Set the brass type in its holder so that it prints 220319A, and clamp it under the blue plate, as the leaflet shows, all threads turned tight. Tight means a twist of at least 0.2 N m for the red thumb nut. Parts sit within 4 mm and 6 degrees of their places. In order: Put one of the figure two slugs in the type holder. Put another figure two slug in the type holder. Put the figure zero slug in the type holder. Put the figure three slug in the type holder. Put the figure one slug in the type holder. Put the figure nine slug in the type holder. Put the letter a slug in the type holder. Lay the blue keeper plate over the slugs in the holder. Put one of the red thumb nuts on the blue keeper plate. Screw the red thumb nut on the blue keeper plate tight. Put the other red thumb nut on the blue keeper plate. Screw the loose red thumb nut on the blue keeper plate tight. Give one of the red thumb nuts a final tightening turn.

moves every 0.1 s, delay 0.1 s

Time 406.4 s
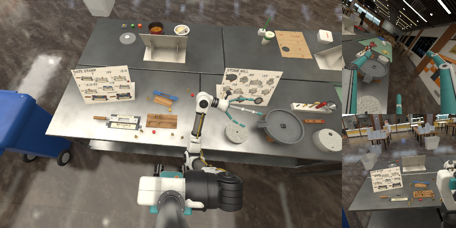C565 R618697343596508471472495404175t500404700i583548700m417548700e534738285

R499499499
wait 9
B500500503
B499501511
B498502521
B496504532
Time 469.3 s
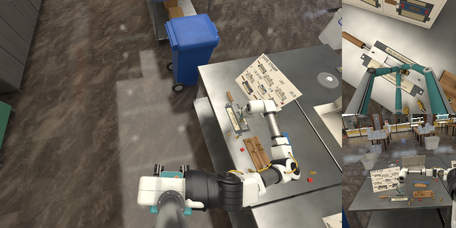C565 R639769370519596522523518404007t500496698i512506699m488505699e635692265

R501499499499500508500
R505499499497500513500i487497496
R507501499497500514500
R506502499498500512500
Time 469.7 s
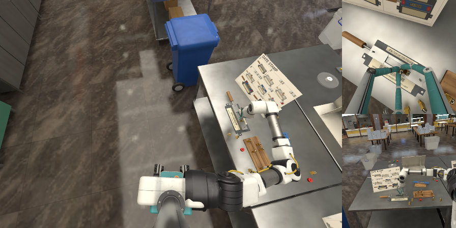C565 R640769369513597522521519404007t500496698i512506699m488505699e635692264

R504504498
R501505498
R500505498
R499498499
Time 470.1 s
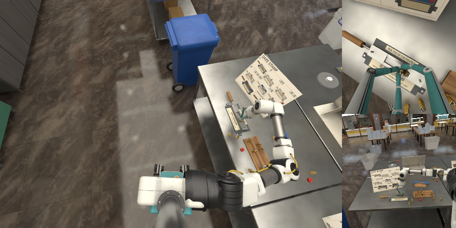C565 R641771369503598520520519404007t500496698i512505699m488505699e634693265

Ri487498496
hold
hold
R499498498m514499495
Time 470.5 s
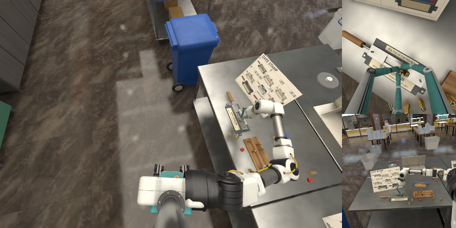C565 R641771369502598520519519404007t500496698i512505699m488505699e635693265

hold
hold
R498496499499500499500
R497492501497500498500
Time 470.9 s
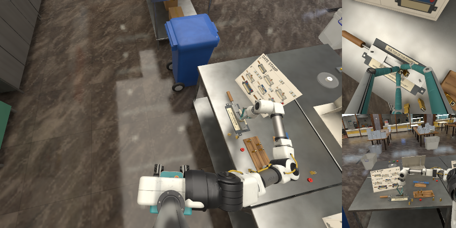C565 R641771369502598520519519404007t500496698i512505699m488505699e635693265

R494490502492500495500
R493490504487501491500
R491492506484501488500
R491494507484501488500
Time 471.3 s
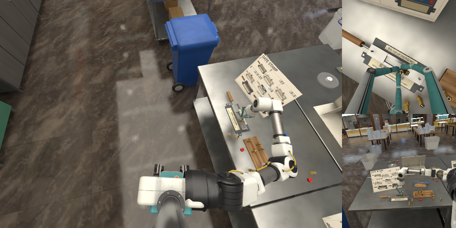C565 R640769369505599516520514403007t500496698i512505699m488505699e633693270

R492495505487501490500
hold
hold
hold
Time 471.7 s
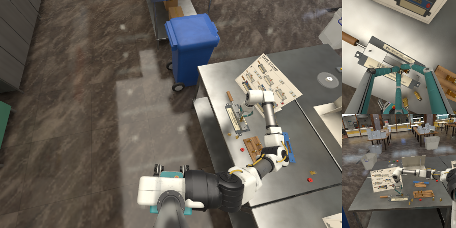C565 R639768370517599499519495402007t500496698i512505699m488505699e629693281

R499498499i486499496
R499498500500500499500
hold
Ri487498496
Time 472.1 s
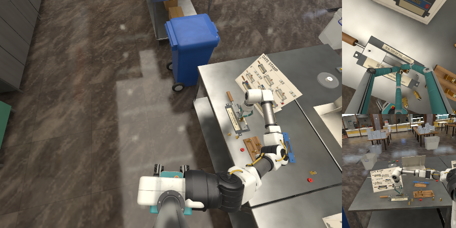C565 R639768370518598497519494402007t500496698i512506699m488505699e628693282

hold
R499499498503500500500
R499500497509498501500
R499502496514497501500
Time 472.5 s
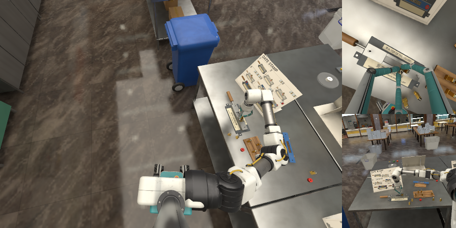C565 R639768370519598499519495402007t500496698i512506699m488505699e628693281

R499502495517497501500
R499502495518497501500
R499502496518497502500
R499503496514497502500i487497496
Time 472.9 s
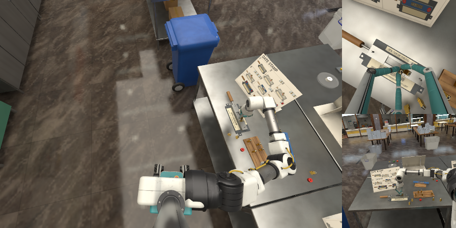C565 R639769370518597516522512403007t500496698i512506699m488505699e633693271

R499503497509498501500
R498503499
R497502499502499502500
R499501499500500506500
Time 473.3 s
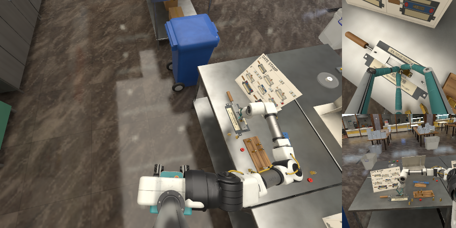C565 R639771371516595526524522406007t500496698i512506699m488505699e636691263

R503500499498500511500
R505500500497500514500
R506502501497500513500
R504503500498500509500
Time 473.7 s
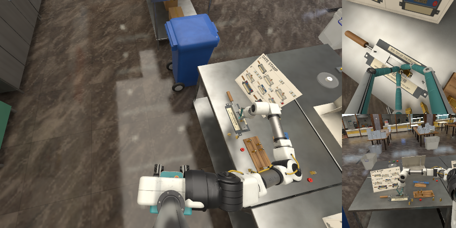C565 R639771371506597525522523405007t500496698i512506699m488505699e636691263

R502504499
R500503498500500502500
R500501497m513499496
R500500495
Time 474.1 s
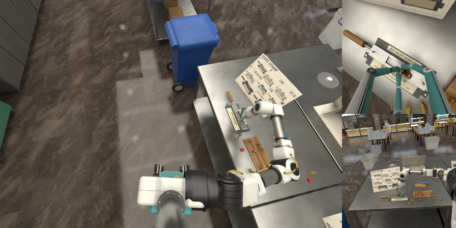C565 R640773371500597523520523405007t500496698i512506699m488505699e635693265

R500499495i486497495
R500499494
R500499495
hold
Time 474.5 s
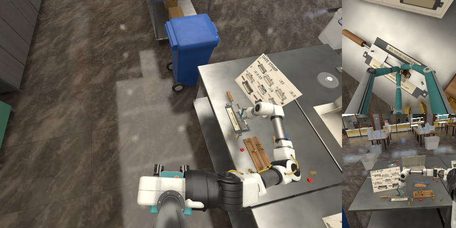C565 R640773370499597524520523405007t500496698i512506699m488505699e635692264

R499500497
hold
hold
R499501500497500499500
R499501501493500498500
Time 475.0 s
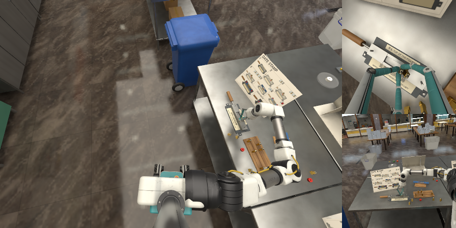C565 R640773369499597524520523405007t500496698i512505699m488505699e635692263

R498502504490500498500
R498501505489500497500
R498501503491500498500
R498501501t500501500i490499497m510500498
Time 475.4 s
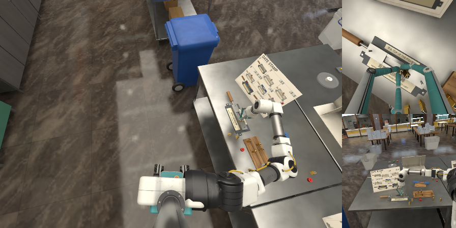C565 R640774370501598517521517404007t500496698i512505699m488504698e633693269

Ri496499499m503500499
Rt500499500i501500500m499500500
Rt500498500i501501500m499501500
Rt500498500i501501500m499501500
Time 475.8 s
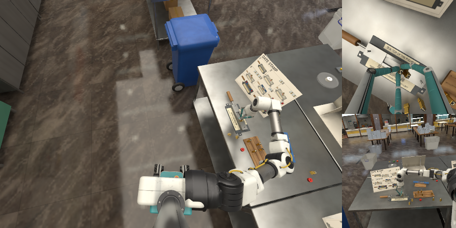C565 R640774370502599511521511403009t500495699i513505699m487504699e632694273

Rt500497500i502502500m499502500
Rt500493500i505504500m495504500
Rt500487500i507506500m493506500
Rt500489501i504504501m495505501
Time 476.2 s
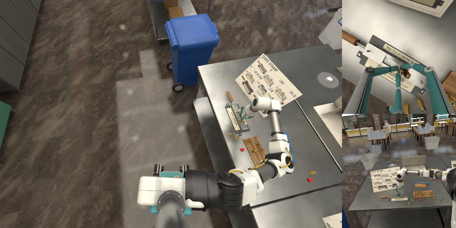C565 R640775370502599511521510403016t500491699i516507699m485507699e632694273

Rt500493501i501502501m499502501
R499496499i498500500m502500500
R499488499m502499500
R499479498500498500500
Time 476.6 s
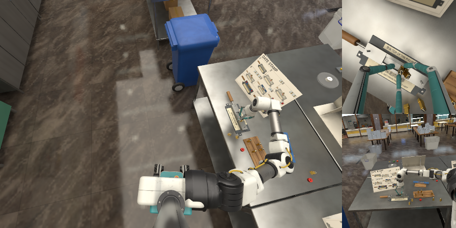C565 R640775370502599511521510403031t500479700i519511700m480511700e632694273

R500475492503492498500
R501477485505483497500
R502485479509471495500e518482461
R503492478512462493500e519479455
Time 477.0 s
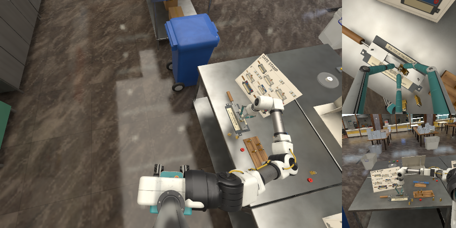C565 R640769368503599513527512405030t500479700i518511699m482510699e635690269

R503497479514456492500
R503499481514453492500
R503500481514452492500
R503501481514453492500
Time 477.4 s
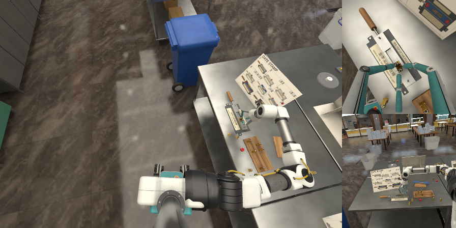C565 R642767363502596527566519427030t500479700i518511699m482510699e640682255

R504501481512461494500
R504501483509472495500
R502500488506483497500
hold
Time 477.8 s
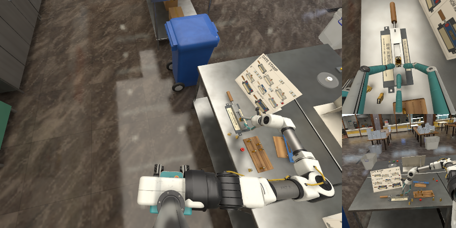C565 R642768359494592539592520466029t500479700i518511699m482510699e644670246

hold
hold
hold
hold
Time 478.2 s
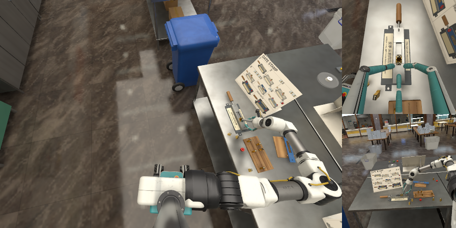C565 R643768357492591541594520473029t500479700i518511699m482510699e645666245

R498505503498500500500
R497511508495501500500
R496515510
R496514510
R496509506
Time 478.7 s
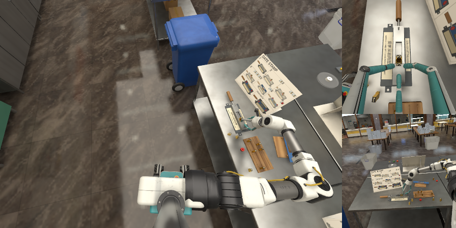C565 R642771359492592538594520472029t500479700i518511699m482510699e643674247

hold
Rm498501501
R499501499t500503500i498499500m501500501
Rt500505500i496498500m503499501
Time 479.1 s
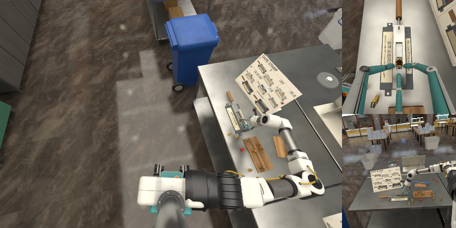C565 R642773361492593537594519472028t500479700i518511699m484509699e642679248

Rt500505500i496498500m504498500
R499499499t500505500i496498500m504498500
Rt500505500i496497500m504498500
Rt500501500m504498500
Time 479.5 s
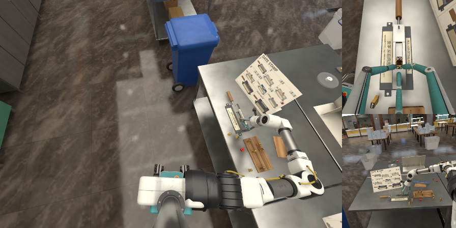C565 R642774360492593536594519472017t500485700i514509699m488507699e642679248

Ri501500500m504498500
Rm504498500
Rm504498500
Rm504498500
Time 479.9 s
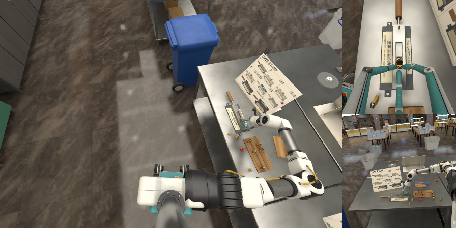C565 R642773360492593537594519472014t500485700i514509700m492504699e642679248

Rt500503499i498498499m501499499
Rt500507498i493495498m505497498
Ri492495497m505497497
Rt500506498
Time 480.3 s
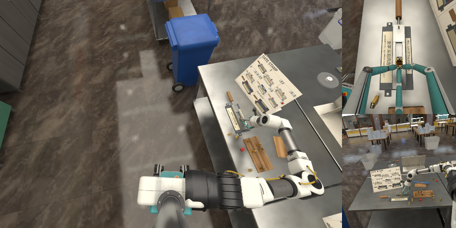C565 R642773360492593537594519472009t500487699i513509699m497502698e642679248

hold
Ri494494498
hold
hold
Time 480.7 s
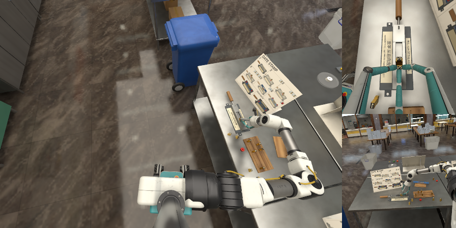C565 R642773360492593537594519472008t500487699i513509699m498502698e642679248

R498498500497500499500
R498496501492500498500
R497495504487500497500
R497494505484500496500
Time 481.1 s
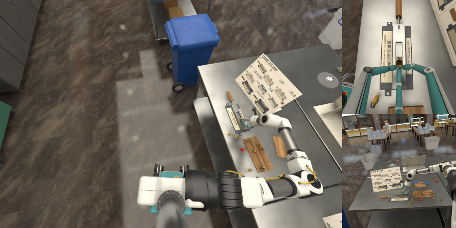C565 R642773361493594534594518471008t500487699i513509699m498502698e641680250

R497494507482500496500
R497495507481500496500
R497495507481500496500
R497496507481500495500
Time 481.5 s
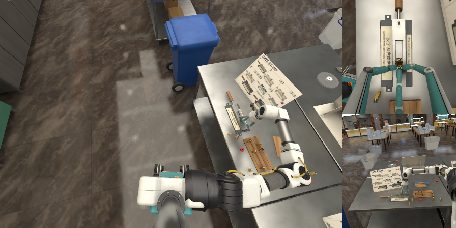C565 R642773361496598517595509469008t500487699i513509699m498502698e638686261

R497497506484500496500
R497498504489500497500
hold
hold
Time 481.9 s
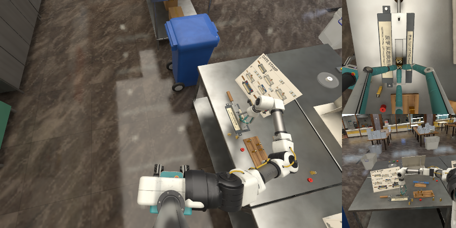C565 R641773362500600499595500468008t500487699i513508699m498501698e633690273

hold
R499499499
hold
hold
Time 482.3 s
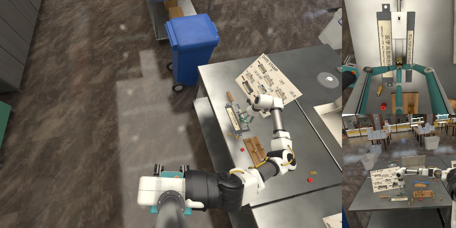C565 R641773362500600497595499468008t500487699i513508699m498501698e633690275

Rt500503500i497497499m502499500
Rt500499500i500500501m500500501
Ri501501500m499500500
Rt500499499i501501499m498501499
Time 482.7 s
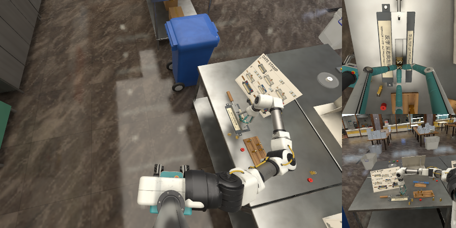C565 R641773362500600497595499468009t500486700i513509700m498502698e633690275

Rt500498499i502501499
Rt500497500i503501500m497502500
Rt500493500i506503500m489507501
Rt500495501i504502501m487507502
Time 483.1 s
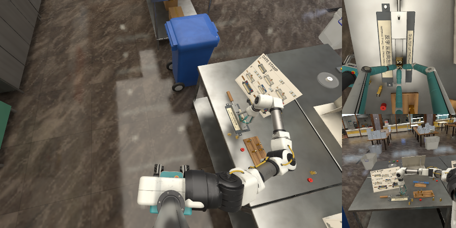C565 R641773362500600497595499468014t500484699i516510699m495503698e633690275

Ri501500500m490506501
Rm495503501
R499494499
R499486499
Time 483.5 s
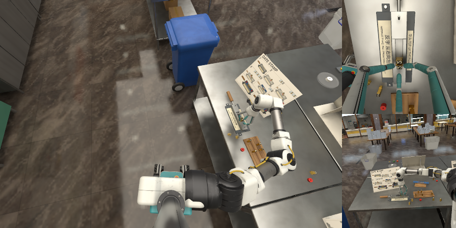C565 R641773362500600497595499468029t500479700i519511699m483510699e633690275

R498480501500506500500
R497478505501516500500
R497482508501527500500
R497488509501537499500
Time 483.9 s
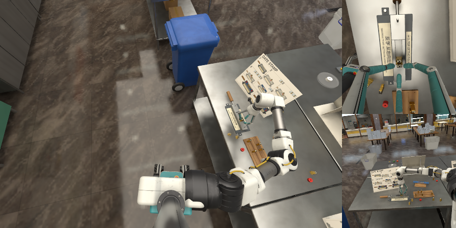C565 R641768363500600497593499463030t500479700i519511699m482511700e633689275

R497494509501543499500
R497497508501546499500
R497498507501546499500
R497498508502546499500e492510508
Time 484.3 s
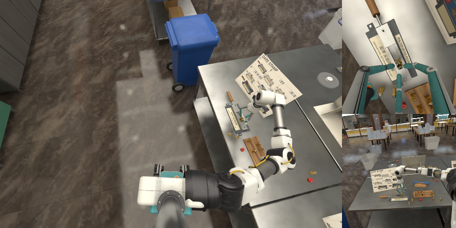C565 R641766366500600498570499428030t500479700i519511699m482511700e632689277

R497499509502541499500e492509509
R497499509501533500500
R498499507501522500500
R498498504500513500500
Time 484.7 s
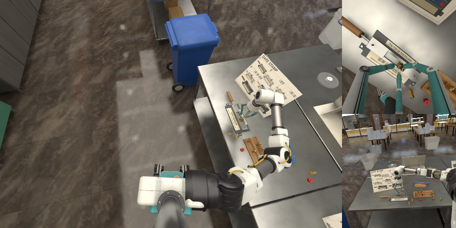C565 R640766369500600500531500405030t500479700i519511699m482511700e630692280

hold
hold
hold
hold
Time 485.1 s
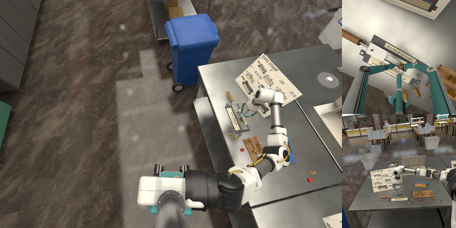C565 R640766370500600500520500402030t500479700i519511699m482511700e629692281

R499506500501500499500
R499513500
R499518499
R499516499
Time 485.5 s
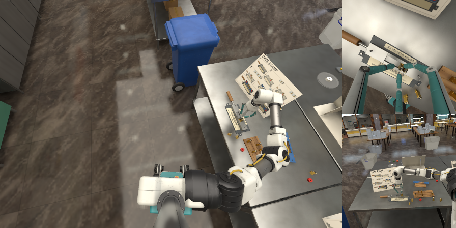C565 R640768371500600500520500402030t500479700i519511699m482511700e629693281

R499511499
hold
hold
Rt500503500i498499500m502498500
